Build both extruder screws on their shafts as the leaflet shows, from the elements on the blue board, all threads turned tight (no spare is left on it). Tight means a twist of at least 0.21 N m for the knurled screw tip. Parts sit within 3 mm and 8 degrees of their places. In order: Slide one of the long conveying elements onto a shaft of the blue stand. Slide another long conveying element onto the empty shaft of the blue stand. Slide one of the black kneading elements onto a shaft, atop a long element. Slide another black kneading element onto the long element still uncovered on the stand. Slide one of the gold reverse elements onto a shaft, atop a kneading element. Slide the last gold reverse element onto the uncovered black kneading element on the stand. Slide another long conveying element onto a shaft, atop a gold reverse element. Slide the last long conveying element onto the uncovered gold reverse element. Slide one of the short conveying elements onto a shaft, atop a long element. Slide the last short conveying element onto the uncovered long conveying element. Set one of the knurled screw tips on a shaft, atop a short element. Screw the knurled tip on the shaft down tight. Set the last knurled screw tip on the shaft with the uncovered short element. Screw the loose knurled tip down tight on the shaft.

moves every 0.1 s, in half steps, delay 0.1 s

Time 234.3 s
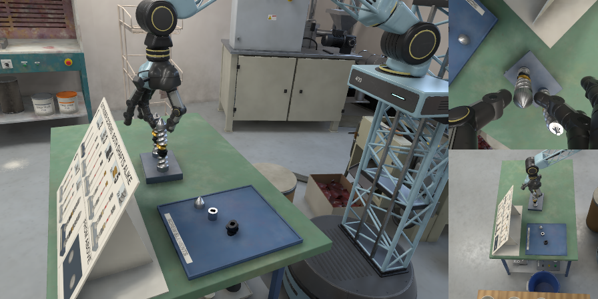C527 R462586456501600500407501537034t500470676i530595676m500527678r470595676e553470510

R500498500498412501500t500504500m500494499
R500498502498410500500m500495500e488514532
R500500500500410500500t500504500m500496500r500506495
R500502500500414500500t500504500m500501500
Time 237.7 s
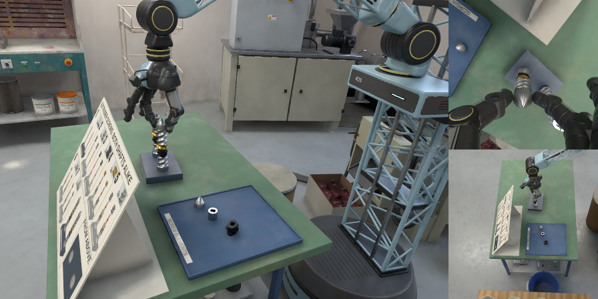C527 R462585456500600500414500552039t500467680i530606671m500529681r470606671e554470509

Rt500460492i500511491m500536494r500511491
Rt500479493m500521494
Rt500489495
Rm500507498r500503497
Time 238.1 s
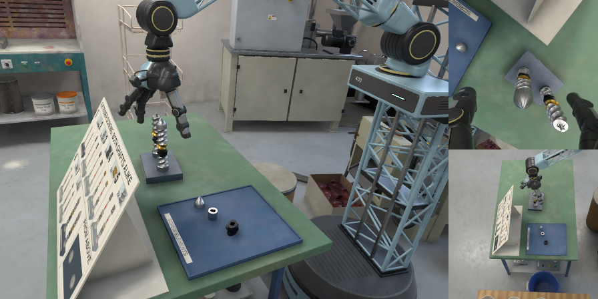C527 R462586456500600500414500552149t500411678i530624657m500584680r470623659e554470509

R500492502t500501499m500496500r500503497
R500480500t500506500m500491500
R503464497t500510500m500489500
R508454492500498500500t500510499m500490499r500503497
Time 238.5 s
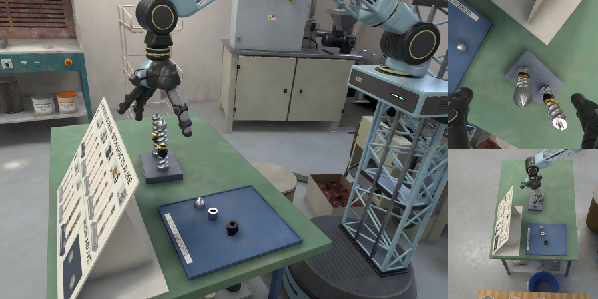C527 R462584456500600500414500552151t500411676i530624657m500585679r470622660e554469509

R517450479500494500500t500510499m500490499
R529454466500490500500t500508500m500490500
R541462450500490500500t500507500m500490500
R547470441500488500500t500507500m500489500
